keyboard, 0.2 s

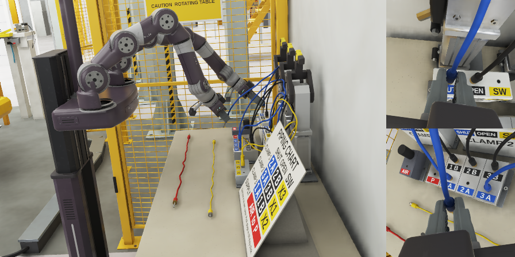R 91 506 1650, 44 75 50, 42 31 -85, 13. L 281 527 1911, 72 68 -14, -18 -1 -98, 13. Base. Camera 702, -3 31 95, 100 8 0

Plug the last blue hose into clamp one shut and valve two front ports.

R> x13 L> d4 l1 x13
